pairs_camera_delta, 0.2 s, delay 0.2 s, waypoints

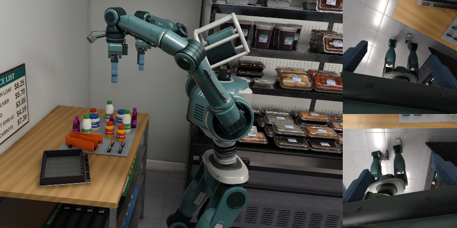R -144 -230 1629, -7 93 35, -15 -36 92, 110. L -209 -144 1291, -8 93 35, -15 -36 92, 110. Base. Camera 850, 7 -93 -35

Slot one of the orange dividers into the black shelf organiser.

R: position x=+0 y=-1 z=+0 rotation rx=+0.0 ry=+0.0 rz=+0.1 | L: position x=+1 y=+1 z=+0 | base forward=+83 left=-5 turn_left=+6.3
